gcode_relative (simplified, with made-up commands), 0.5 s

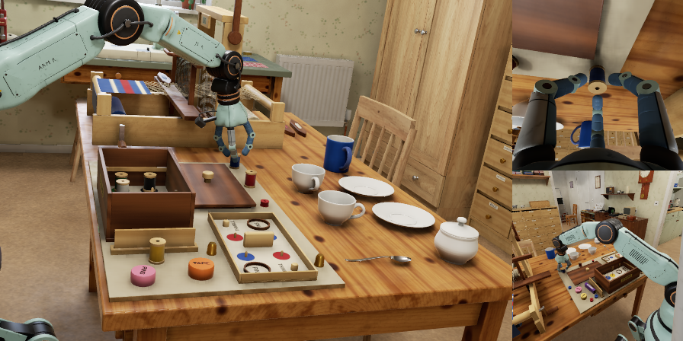R 658 184 52, 25 1 -97, 47 87 13, 37, tips 0 -27 147, 23 14 146, -23 13 147. Base. Camera -51 -1200 524, 47 83 -31, 88 -45 12

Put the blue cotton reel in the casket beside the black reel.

G91 G1 X-0.2 Y0.0 Z-3.3 A0.0 B0.0 C0.0 S22.1
M100 (thumb) 0.0 7.1 -1.9
M100 (index) -7.0 -4.4 -2.4
M100 (middle) 8.0 -4.2 -2.9
